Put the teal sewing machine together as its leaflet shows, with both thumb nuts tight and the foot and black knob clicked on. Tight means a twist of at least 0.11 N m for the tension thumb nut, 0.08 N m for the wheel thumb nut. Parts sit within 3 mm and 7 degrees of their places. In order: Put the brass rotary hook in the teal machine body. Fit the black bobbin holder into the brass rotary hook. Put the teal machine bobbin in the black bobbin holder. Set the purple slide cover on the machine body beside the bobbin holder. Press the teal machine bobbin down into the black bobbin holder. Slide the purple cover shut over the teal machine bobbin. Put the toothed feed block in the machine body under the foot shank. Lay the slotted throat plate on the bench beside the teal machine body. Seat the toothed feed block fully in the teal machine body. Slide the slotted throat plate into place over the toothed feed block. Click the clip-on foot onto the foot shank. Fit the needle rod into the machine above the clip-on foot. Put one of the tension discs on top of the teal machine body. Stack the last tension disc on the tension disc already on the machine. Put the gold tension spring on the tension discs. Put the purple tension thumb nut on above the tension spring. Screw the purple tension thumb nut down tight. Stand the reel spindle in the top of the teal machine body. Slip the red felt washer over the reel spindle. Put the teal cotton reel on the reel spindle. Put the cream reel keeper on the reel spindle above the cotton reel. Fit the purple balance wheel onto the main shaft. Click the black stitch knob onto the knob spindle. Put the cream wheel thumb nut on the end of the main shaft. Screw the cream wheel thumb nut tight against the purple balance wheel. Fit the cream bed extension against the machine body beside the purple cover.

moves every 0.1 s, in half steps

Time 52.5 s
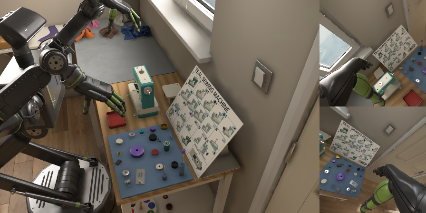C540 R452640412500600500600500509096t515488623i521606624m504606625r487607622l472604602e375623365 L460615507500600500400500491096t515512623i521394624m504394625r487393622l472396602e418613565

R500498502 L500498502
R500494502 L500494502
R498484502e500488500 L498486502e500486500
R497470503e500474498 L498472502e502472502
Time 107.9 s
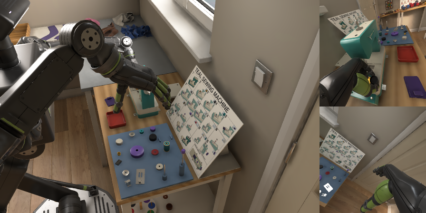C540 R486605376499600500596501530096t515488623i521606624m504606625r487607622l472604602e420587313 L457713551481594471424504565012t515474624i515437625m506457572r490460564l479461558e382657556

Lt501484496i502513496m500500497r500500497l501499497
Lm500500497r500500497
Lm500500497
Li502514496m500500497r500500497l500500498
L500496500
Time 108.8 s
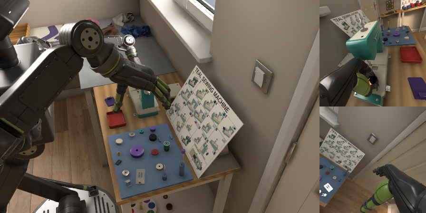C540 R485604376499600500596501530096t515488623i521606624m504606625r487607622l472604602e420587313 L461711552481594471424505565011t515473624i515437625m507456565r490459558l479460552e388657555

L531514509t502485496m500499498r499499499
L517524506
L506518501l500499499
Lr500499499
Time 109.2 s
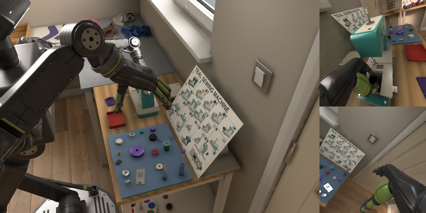C540 R486605376499600500596501530096t515488623i521606624m504606625r487607622l472604602e420587313 L467715554480594471424505565012t515473624i515437625m507455563r490458557l479459551e396658551

hold
hold
hold
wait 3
L498500498t501487497i502513496r500499500
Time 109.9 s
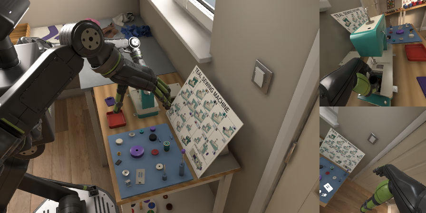C540 R486605376499600500596501530096t515488623i521606624m504606625r487607622l472604602e420587313 L467715554481594471424504565012t515473624i515437625m507455563r490458556l478458550e396658551

L497504495t501488497i502512496
L497506495t501489498i502511497
L497504497i502510497
L498504500
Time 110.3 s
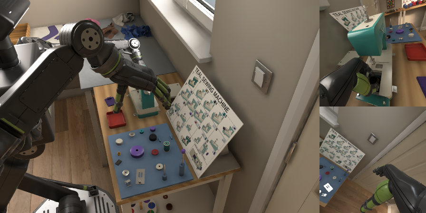C540 R486605376499600500596501530096t515488623i521606624m504606625r487607622l472604602e420587313 L467717553481594471424504565012t515473624i516437625m507455563r490457556l478458550e396659551

Lt501489497i501509497
L498500500
L498500498
hold
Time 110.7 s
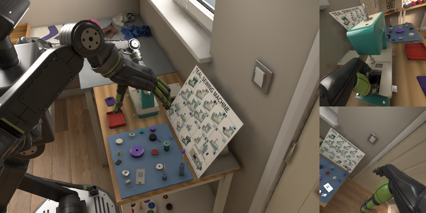C540 R486605376499600500596501530096t515488623i521606624m504606625r487607622l472604602e420587313 L467718553481594471424504565012t515473624i515436625m507455563r490457556l478458550e396659551

L498500500t501491498
L498502500
hold
L500500500
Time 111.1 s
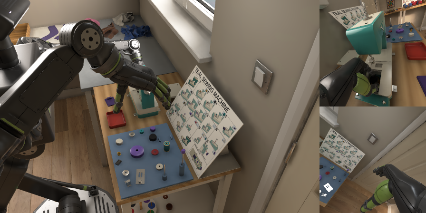C540 R486605376499600500596501530096t515488623i521606624m504606625r487607622l472604602e420587313 L467718553481594471424504565012t516473624i515436625m507455563r490457556l478458550e396659551

L500500500
L498500500
L498500500
L498500500
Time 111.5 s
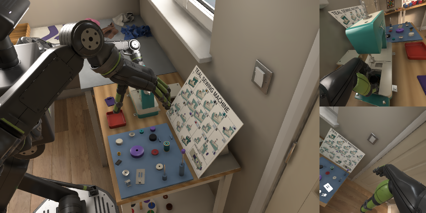C540 R486605376499600500596501530096t515488623i521606624m504606625r487607622l472604602e420587313 L467719553481594471424504565012t516473624i515436625m507455563r490457556l478458550e397659551

Lt500490498
hold
hold
Lt500494499i501506499
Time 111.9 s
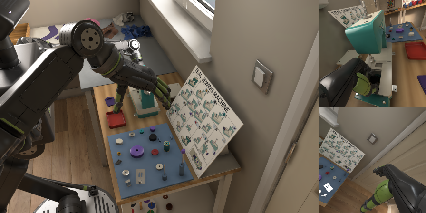C540 R486605376499600500596501530096t515488623i521606624m504606625r487607622l472604602e420587313 L467719553481594471424504565012t516473624i515436625m507455563r490457556l478458550e397660550

Lt500499500i500501500
Lt500502500i500498500
Lt500504500i500496500
hold
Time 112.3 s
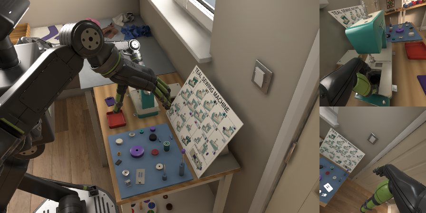C540 R486605376499600500596501530096t515488623i521606624m504606625r487607622l472604602e420587313 L467719553481594471424504565016t516476624i516434625m507455563r490457556l478458550e397660550

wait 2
Lt500502500i499497500
hold
Lt500503500i499496500
L498492500
L498478500i499495500
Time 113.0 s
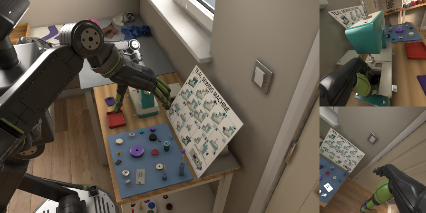C540 R486605376499600500596501530096t515488623i521606624m504606625r487607622l472604602e420587313 L467718553481594471424505565018t515477624i515432625m507455563r490457556l478458550e396659551

L496466501
L491462504i500501500e486480515
L489470504t500499500i501501500m500501504r500501502l500501501
L494484501m500501506r500502506l501502505
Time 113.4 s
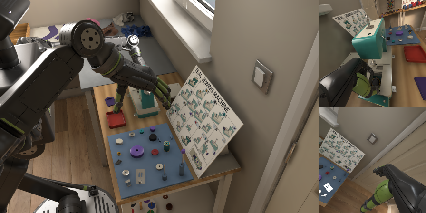C540 R486604376499600500596501530096t515488623i521606624m504606625r487607622l472604602e420587313 L466712554481594471424504565021t516479624i515430625m507455563r490457556l478458550e393656553

Lm500500507r500501504l500502504
Li500499500m500500506r500502506l501501506
L498498500t499499500m500500505r500501505
Lm500500504l501500504
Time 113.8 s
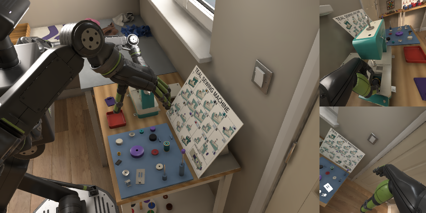C540 R486605376499600500596501530096t515488623i521606624m504606625r487607622l472604602e420587313 L466711554481594471424504565020t516478624i515430625m507456571r490459562l479461556e393656553

Ll500500502
Lr500500501
Ll500500501
hold
hold
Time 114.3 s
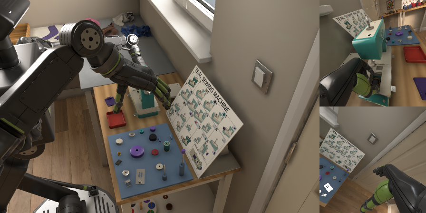C540 R486605376499600500596501530096t515488623i521606624m504606625r487607622l472604602e420587313 L465711554481594471424504565019t515477624i515429625m507456574r490460566l479461559e393656554

L478494497t500502500i499499500
L452490494
L426488490500494500500
L412486481500488500500
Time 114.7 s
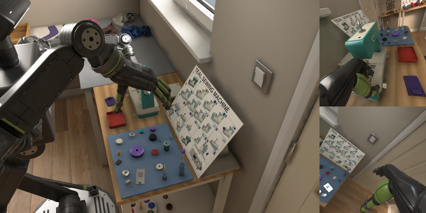C540 R486605376499600500596501530096t515488623i521606624m504606625r487607622l472604602e420587313 L454710553481594471422504563022t515479624i515428625m507456574r490460566l479461560e381655557

L407486466500484500500
L410488452500480502500
L419488438498478502500
L430488426498478502500
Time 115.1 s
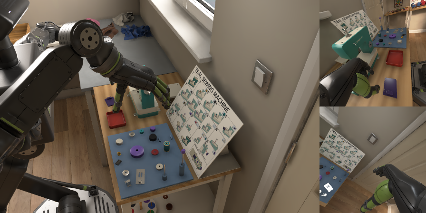C540 R485604376499600500596501530096t515488623i521606624m504606625r487607622l472604602e420587313 L435707541485594469414504551022t515479624i515428625m507456574r490460566l479461560e356642561

L445490414500478502500
L459494407500476502500
L476496403500476502500
L492494402500478500500
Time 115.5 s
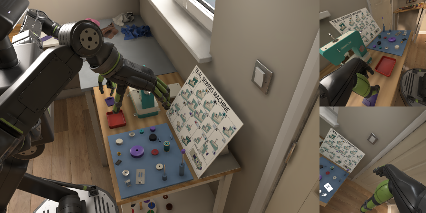C540 R485604376499600500596501530096t515488623i521606624m504606625r487607622l472604602e420587313 L428706521489594467406502535022t515479624i515428625m507456574r490460566l479461560e347626561

L505494409500480500500
L516496416500482502500
L526498418498484502500
L536498418500482500500
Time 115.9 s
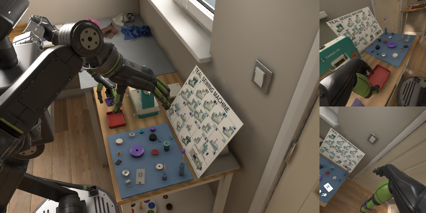C540 R485604376499600500596500530096t515488623i521606624m504606625r487607622l472604602e420587313 L432706502493593465403501523022t515479624i515428625m507456574r490460566l479461560e349634561

L546500418502482500500e547604492
L558502422502482500500e561618481
L569504429500482500500
L576508434500482500500
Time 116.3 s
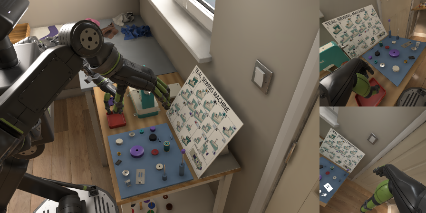C540 R485604376499600500596500530096t515488623i521606624m504606625r487607622l472604602e420587313 L445706485497593465400501510022t515479624i515428625m507456574r490460566l479461560e362659556

L583510446502484500500
L587512457502486500500
L589520474500488500500
L588528490500490500500
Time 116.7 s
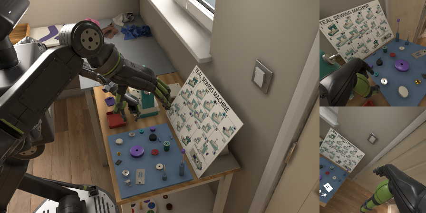C540 R486605376499600500596501530096t515488623i521606624m504606625r487607622l472604602e420587313 L465710477500594465400500500022t515479624i515428625m507456574r490460566l479461560e380676545

L569534503500492500500
L541536509
L518528510500498498500
hold
